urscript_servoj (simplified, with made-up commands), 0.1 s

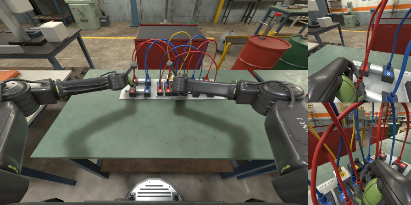R joints 84 28 -100 89 -152 75 -35, 655 -130 78, 54 30 -78, 56 -82 7, 3, tips 19 33 107, 18 58 108, 7 45 62, -10 44 56, -22 42 51. L joints 86 36 -102 92 33 -56 127, 645 127 78, 37 -42 -83, -81 -58 -7, 3, tips 19 -33 107, 19 -58 108, 6 -46 62, -11 -44 55, -22 -42 51. Torso joints 412. Base. Head 0 49. Camera 103 0 528, 66 0 -75, 0 -100 0
right: servoj([1.4582, 0.4957, -1.7461, 1.5595, -2.6564, 1.3012, -0.6127])
right: rq_move(247)
right: set_thumb([0.019, 0.033, 0.107])
right: set_index([0.018, 0.058, 0.108])
right: set_middle([0.007, 0.045, 0.062])
right: set_ring([-0.010, 0.044, 0.056])
right: set_little([-0.022, 0.042, 0.051])
left: servoj([1.5065, 0.6202, -1.7808, 1.6096, 0.5793, -0.9856, 2.2091])
left: rq_move(246)
left: set_thumb([0.019, -0.033, 0.107])
left: set_index([0.019, -0.058, 0.108])
left: set_middle([0.006, -0.046, 0.062])
left: set_ring([-0.011, -0.044, 0.055])
left: set_little([-0.022, -0.042, 0.051])
set_torso([0.412])
set_base([0.000, 0.000, 0.0000])
set_head([0.0011, 0.8505])

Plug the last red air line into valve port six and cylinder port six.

right: servoj([1.4560, 0.4926, -1.7465, 1.5469, -2.6582, 1.2915, -0.6152])
right: rq_move(255)
right: set_thumb([0.019, 0.043, 0.102])
right: set_index([0.019, 0.050, 0.104])
right: set_middle([0.007, 0.046, 0.062])
right: set_ring([-0.010, 0.044, 0.055])
right: set_little([-0.022, 0.042, 0.050])
left: servoj([1.5130, 0.6082, -1.7948, 1.6020, 0.5773, -0.9822, 2.2229])
left: rq_move(255)
left: set_thumb([0.019, -0.042, 0.102])
left: set_index([0.020, -0.050, 0.104])
left: set_middle([0.006, -0.045, 0.062])
left: set_ring([-0.010, -0.043, 0.055])
left: set_little([-0.022, -0.042, 0.050])
set_torso([0.413])
set_base([0.000, 0.000, 0.0005])
